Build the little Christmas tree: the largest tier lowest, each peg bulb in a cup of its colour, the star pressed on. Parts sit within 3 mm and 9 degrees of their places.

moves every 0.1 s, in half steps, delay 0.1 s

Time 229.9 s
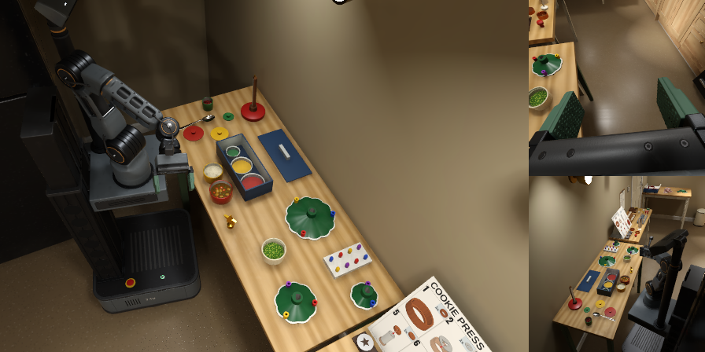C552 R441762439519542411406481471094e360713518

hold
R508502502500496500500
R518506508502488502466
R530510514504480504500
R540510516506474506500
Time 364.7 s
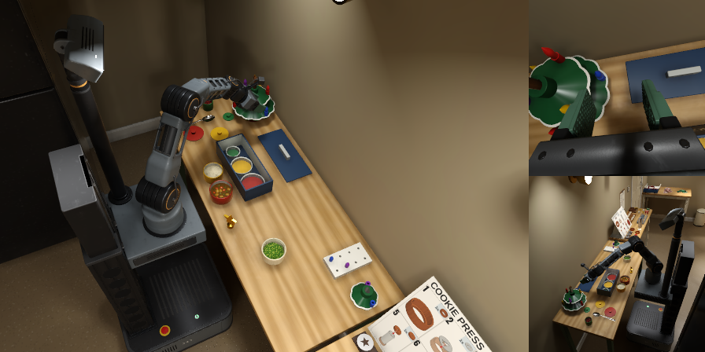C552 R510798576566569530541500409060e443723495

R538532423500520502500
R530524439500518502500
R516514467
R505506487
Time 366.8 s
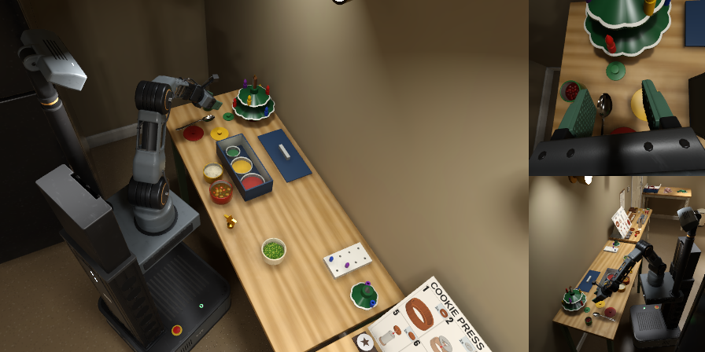C552 R456805591555570546564501423060e420722500

B492499587
B492499587
R499500501 B492499584
B492499581
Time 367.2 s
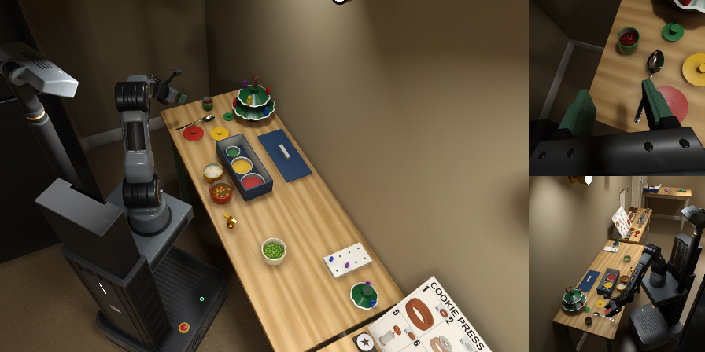C552 R416805596542570558581501441060e404722499

B492499577
R502498499 B493499571
B494499565
B495499559
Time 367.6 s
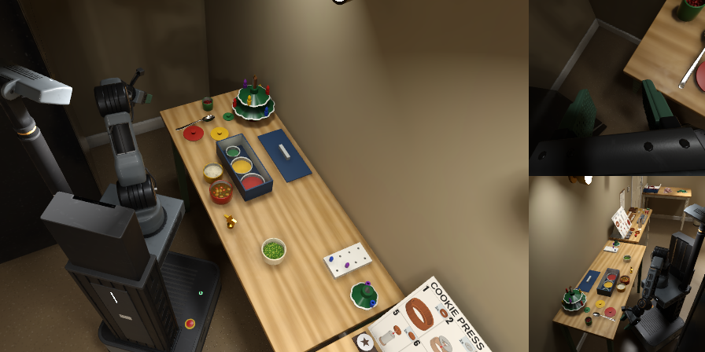C552 R380805592528570566592501461060e390722495

B495500552
B495500544
R502500499 B496500536
B498500527
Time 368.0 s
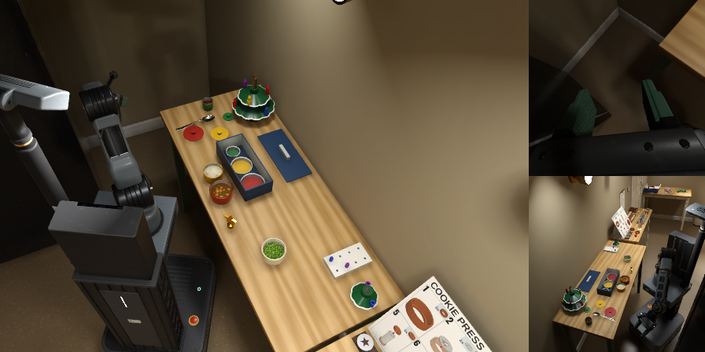C552 R356805585517570569597501475060e381722490

R502502501 B499500518
R503500503
R502500502 B496500497
B488500484
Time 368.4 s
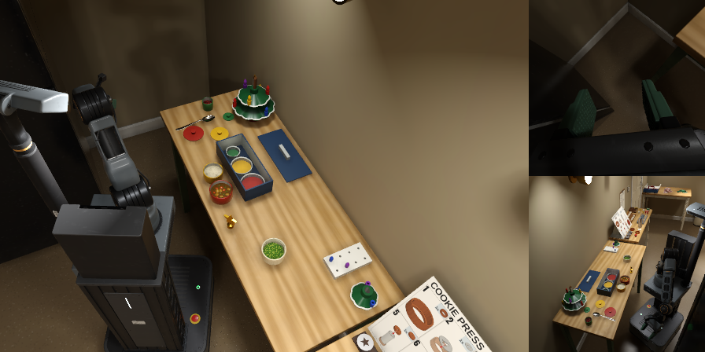C552 R348805581513570570598501481060e378722488

B477500468
R503498497 B468501453
B459502440
R504498501 B453503432
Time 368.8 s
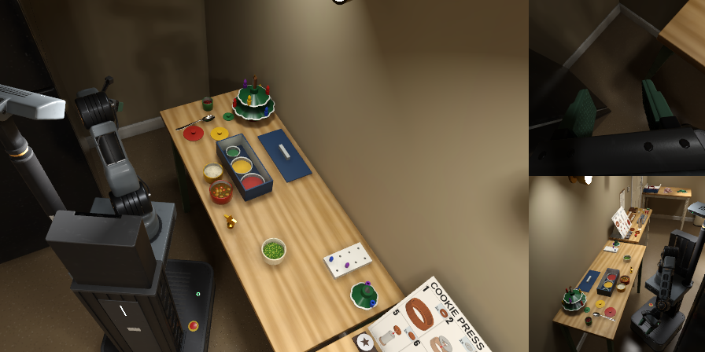C552 R359805577518570569597501474060e382722481

R502498499 B447504426
B444504422
R500500500500502500500 B442504421
R500500500 B443504422
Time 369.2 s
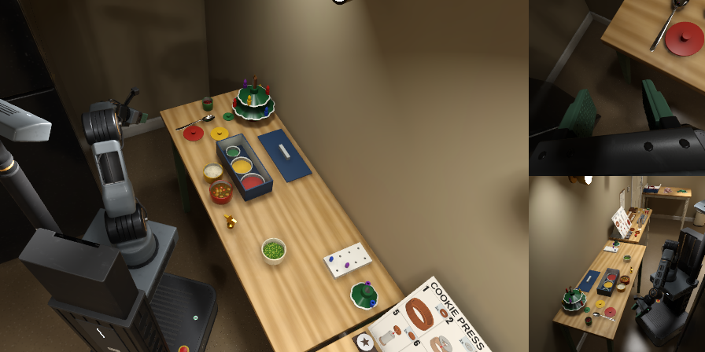C552 R388805562532570564589501455060e390722463

B445504424
B450504431
B456503441
B464502453
